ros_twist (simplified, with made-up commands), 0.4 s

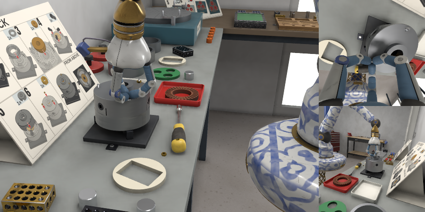R 500 55 112, 10 -14 -98, -20 -97 12, 4, tips 0 -10 133, 9 5 133, -8 5 132. Base. Camera 264 733 426, 21 -88 -42, -97 -24 0

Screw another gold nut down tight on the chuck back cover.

twist: {linear: {x: 0.000, y: 0.000, z: 0.000}, angular: {x: 0.07, y: -0.10, z: -0.64}}
gripper: {position: 0.006}
thumb: {thumb_x: 0.000, thumb_y: 0.007, thumb_z: -0.006}
index: {index_x: -0.005, index_y: -0.003, index_z: -0.010}
middle: {middle_x: 0.005, middle_y: -0.003, middle_z: -0.006}
cmd_vel: {linear: {x: 0.000, y: 0.000}, angular: {z: 0.000}}
